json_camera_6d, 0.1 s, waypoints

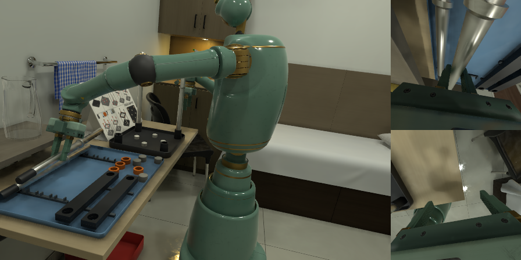R -51 -143 1577, -11 95 29, 19 -27 95, 110. L -452 88 859, -20 97 -15, 97 17 -15, 24. Base. Camera 1231, 11 -95 -29
{"right": {"position": [-0.051, -0.143, 1.577], "rotation": [-0.976, -0.163, 0.147, 0.187, -0.267, 0.945], "gripper": 0.110}, "left": {"position": [-0.452, 0.088, 0.859], "rotation": [0.122, 0.176, 0.977, 0.973, 0.175, -0.153], "gripper": 0.024}, "base": [0.000, 0.000, 0.000]}

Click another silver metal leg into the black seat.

{"right": {"position": [-0.051, -0.143, 1.576], "rotation": [-0.975, -0.163, 0.149, 0.189, -0.268, 0.945], "gripper": 0.110}, "left": {"position": [-0.428, 0.025, 0.904], "rotation": [0.175, -0.105, 0.979, 0.973, 0.170, -0.155], "gripper": 0.000}, "base": [0.000, 0.000, 0.000]}
